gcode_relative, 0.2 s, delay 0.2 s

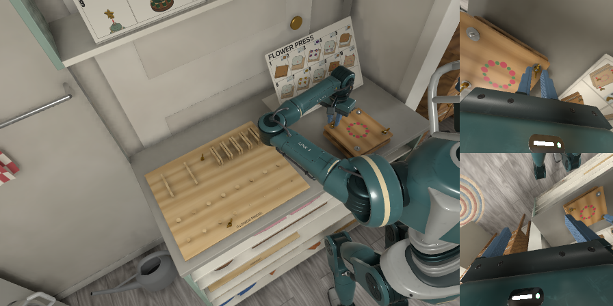R 287 -205 322, 0 0 -100, 0 100 0, 110. L 450 129 87, 0 -1 -100, 79 62 0, 19. Base. Camera -301 538 980, 62 0 -79, -15 -98 -12

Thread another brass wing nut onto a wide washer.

T2 G91 G1 X-27.8 Y42.3 Z-2.9 A-0.1 B0.2 C18.5 S23.5
